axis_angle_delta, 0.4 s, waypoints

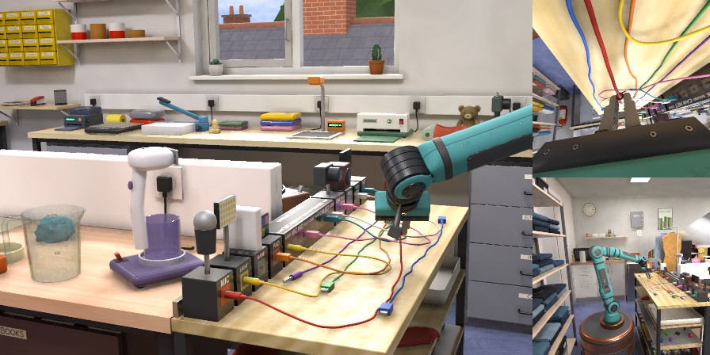R 447 151 66, 42 -57 -71, 80 60 0, 11. Base. Camera -344 1385 471, 68 -70 -19, -72 -69 -3

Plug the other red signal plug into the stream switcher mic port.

position: 2.5 4.6 2.1; rotation: 0.01 0.00 1.00 29.1; gripper: 0.0
base: 0.0 0.0 0.0
